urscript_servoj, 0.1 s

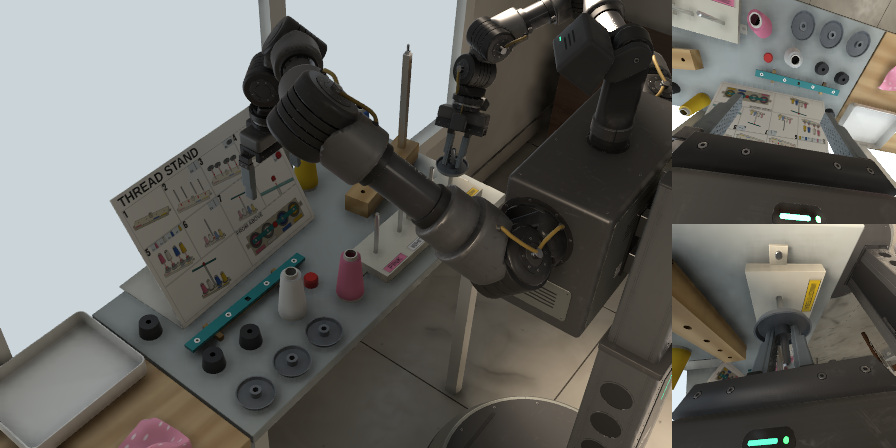R joints 103 48 -118 115 -47 17 -125, 451 -216 98, -11 46 -88, -97 -24 0, 20. L joints 135 26 -127 92 -74 38 148, 545 274 320, 0 0 -100, 0 100 0, 110. Torso joints 661. Camera -302 1138 1309, 46 -57 -68, -78 -63 0
servoj([1.7983, 0.8320, -2.0594, 2.0071, -0.8248, 0.3043, -2.1869]) # right
rq_move(208) # right
servoj([2.3502, 0.4578, -2.2240, 1.6133, -1.2962, 0.6714, 2.5886]) # left
rq_move(0) # left
set_torso([0.661])

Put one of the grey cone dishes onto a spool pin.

servoj([1.7155, 0.8194, -2.0753, 1.9697, -0.7845, 0.2505, -2.2363]) # right
rq_move(222) # right
